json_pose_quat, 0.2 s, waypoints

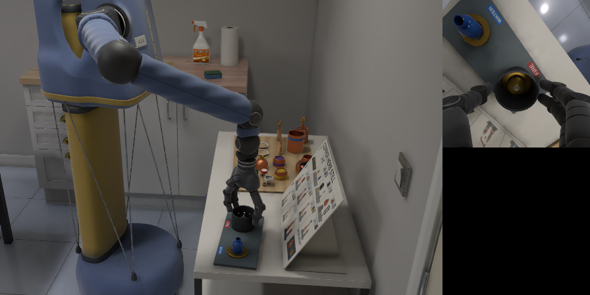R 725 -465 67, -1 0 -100, -85 52 0, 90, tips 0 -57 176, 15 56 178, -15 55 178. Base. Camera 1086 -1845 994, -28 86 -43, 95 32 2
{"arm": {"position": [0.725, -0.465, 0.067], "rotation": [0.004, 0.489, -0.872, 0.000], "gripper": 0.090, "thumb": [0.000, -0.057, 0.176], "index": [0.015, 0.056, 0.178], "middle": [-0.015, 0.055, 0.178]}, "base": [0.000, 0.000, 0.000]}

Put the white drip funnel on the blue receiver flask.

{"arm": {"position": [0.725, -0.466, 0.077], "gripper": 0.091, "thumb": [0.000, -0.058, 0.176], "middle": [-0.015, 0.056, 0.178]}}
